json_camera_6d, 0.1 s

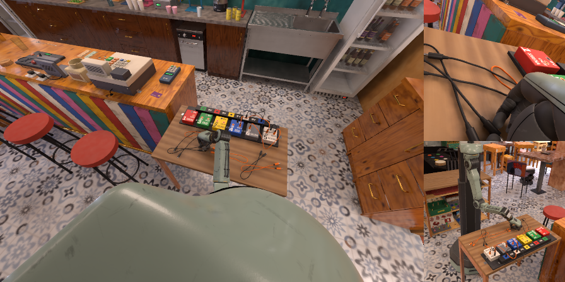R -63 40 954, -15 62 77, -55 -70 46, 2, tips 22 41 129, 24 72 131, 8 52 90, -13 48 80. Base. Head 38 57. Camera 817, 0 -55 -83
{"arm": {"position": [-0.063, 0.040, 0.954], "rotation": [-0.824, 0.355, -0.442, -0.548, -0.701, 0.458], "gripper": 0.002, "thumb": [0.022, 0.041, 0.129], "index": [0.024, 0.072, 0.131], "middle": [0.008, 0.052, 0.090], "ring": [-0.013, 0.048, 0.080]}, "base": [0.000, 0.000, 0.000], "head": [0.655, 0.988]}

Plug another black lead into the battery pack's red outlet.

{"arm": {"position": [-0.063, 0.040, 0.954], "rotation": [-0.824, 0.355, -0.442, -0.548, -0.700, 0.458], "gripper": 0.003, "thumb": [0.022, 0.041, 0.129], "index": [0.024, 0.069, 0.130], "middle": [0.008, 0.053, 0.090], "ring": [-0.013, 0.048, 0.079]}, "base": [0.000, 0.000, 0.000], "head": [0.653, 0.988]}
